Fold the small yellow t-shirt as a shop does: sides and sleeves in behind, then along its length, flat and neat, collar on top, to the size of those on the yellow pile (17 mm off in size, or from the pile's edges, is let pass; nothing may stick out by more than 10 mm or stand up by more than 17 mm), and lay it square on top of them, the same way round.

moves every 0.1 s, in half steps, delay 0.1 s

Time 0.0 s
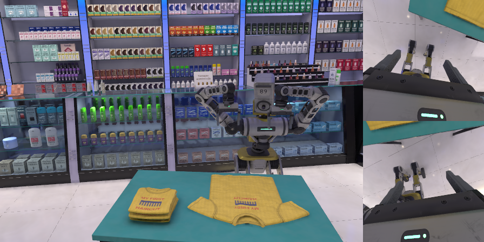C514 R568606647500600500400500506110e535570709 L639609632500600500400500506110e706567657

hold
R500496500 L500496500
R500488500e500488500 L500488500e500488500
R500476500e500474500 L500476500e500474500
R500466500e500462500 L500466500e500462500
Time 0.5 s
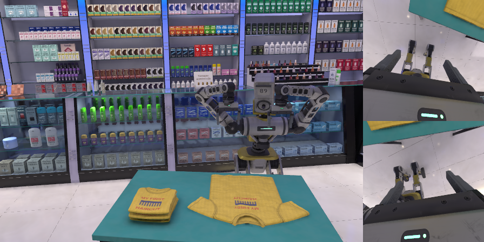C514 R568603647500600500400500506110e535567709 L639606632500600500400500506110e706564657

R500456500e500458500 L500456500e500458500
R500446500e503454500 L500446500e497456500
R500448500e503454500 L500448500e497456500
R500454500e500456500 L500454500e500456500
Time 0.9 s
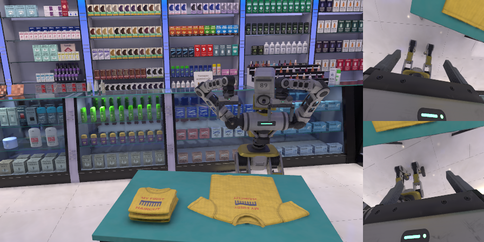C514 R568592647500600500400500506110e536557709 L639596632500600500400500506110e705555657

R500458500e500458500 L500458500e500456500
R500458500e500458500 L500458500e500458500
R500458500e500458500 L500458500e500458500
R500458500e500458500 L500458500e500458500
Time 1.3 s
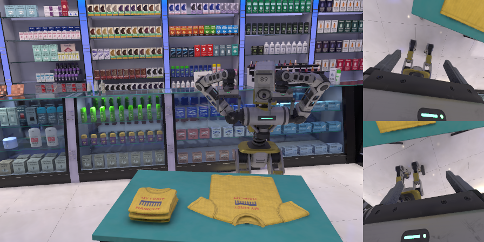C514 R568583647500600500400500506110e536548709 L639587632500600500400500506110e705546657

R500462500e500460500 L500462500e500458500
R500462500e500460500 L500462500e500460500
R500460500e500460500 L500460500e501460498
R500458500e500458500 L500458500e500460500
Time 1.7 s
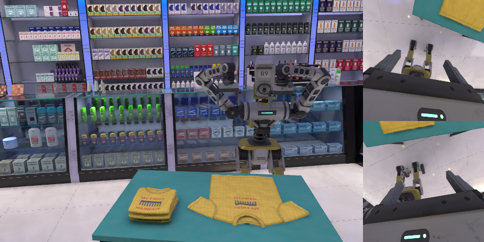C514 R568576647500600500400500506110e536542709 L639579632500600500400500506110e705539657

R500460500e500460500 L500460500e500458500
R500460500e500460500 L500460500e500458500
R500460500e500458500 L500460500e500458500
R500464500e497460500 L500462500e501460498
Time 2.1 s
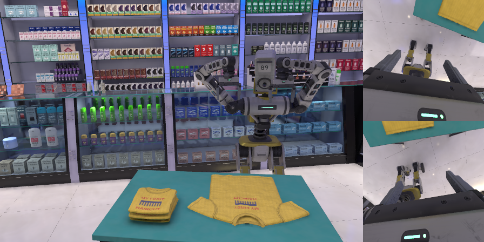C514 R568567647500600500400500506110e536533709 L639570632500600500400500506110e705530657

R500472500e494464501 L500472500e502462497
R500486500e497478500 L500486500e503476500
R500496500
hold
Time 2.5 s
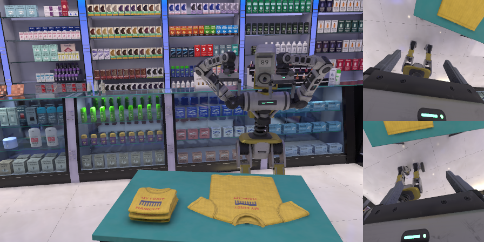C514 R568562647500600500400500506110e535525709 L639566632500600500400500506110e706523657

hold
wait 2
B500500499
B500500494
B500500488
